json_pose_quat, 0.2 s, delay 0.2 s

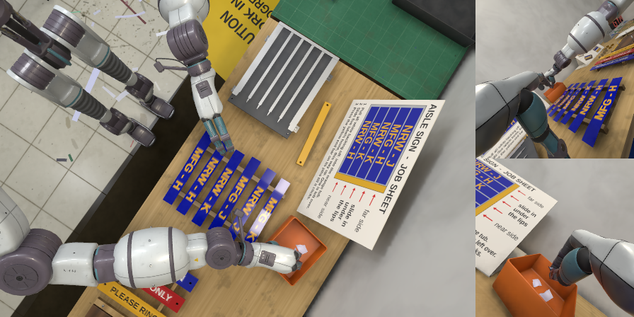R 928 -107 90, 53 15 -83, 80 23 56, 0, tips 21 49 153, 25 66 155, 9 56 79. L 530 81 132, 43 -24 -87, -71 51 -49, 119, tips 22 37 136, 30 -153 137, 6 -154 138. Base. Camera 670 -19 1041, -4 6 -100, 83 55 0
{"right": {"position": [0.928, -0.107, 0.090], "rotation": [0.175, 0.577, 0.763, 0.232], "gripper": 0.000, "thumb": [0.021, 0.049, 0.153], "index": [0.025, 0.066, 0.155], "middle": [0.009, 0.056, 0.079]}, "left": {"position": [0.530, 0.081, 0.132], "rotation": [0.138, -0.447, 0.858, -0.211], "gripper": 0.119, "thumb": [0.022, 0.037, 0.136], "index": [0.030, -0.153, 0.137], "middle": [0.006, -0.154, 0.138]}, "base": [0.000, 0.000, 0.000]}

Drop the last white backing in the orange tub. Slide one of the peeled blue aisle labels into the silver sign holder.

{"right": {"rotation": [0.175, 0.578, 0.763, 0.232], "thumb": [0.022, 0.046, 0.151], "index": [0.025, 0.069, 0.153], "middle": [0.009, 0.054, 0.088]}, "left": {"position": [0.509, 0.084, 0.134], "rotation": [0.124, -0.486, 0.835, -0.227], "thumb": [0.022, 0.038, 0.136]}}
